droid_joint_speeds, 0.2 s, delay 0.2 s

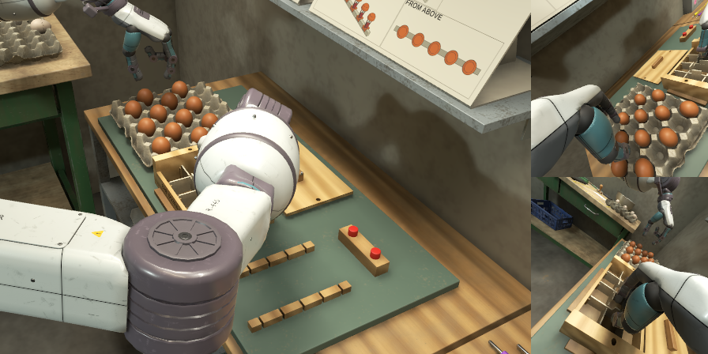R joints 111 46 -93 96 111 -52 -48, 729 -95 89, 2 3 -100, 6 100 3, 20, tips 21 38 153, 30 80 155, 6 77 155. L joints 94 61 -61 102 72 -63 14, 783 305 168, 0 0 -100, -90 43 0, 30, tips 21 -23 153, 22 -93 155, 8 -54 93. Torso joints 417. Base. Camera 258 -919 801, 47 66 -58, 83 -56 2

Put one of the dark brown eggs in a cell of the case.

[0.09, 0.32, -0.01, 0.21, -0.25, 0.14, 0.59, 0.84, 0.000, 0.000, 0.000, 0.000, -0.006, 0.000, 0.000, 0.000, 0.000, -0.15, 0.10, 0.02, -0.09, -0.16, 0.12, 0.21, 0.76, 0.000, 0.000, 0.000, 0.000, 0.000, 0.000, 0.000, 0.000, 0.000, -0.001, 0.000, 0.000, 0.00]
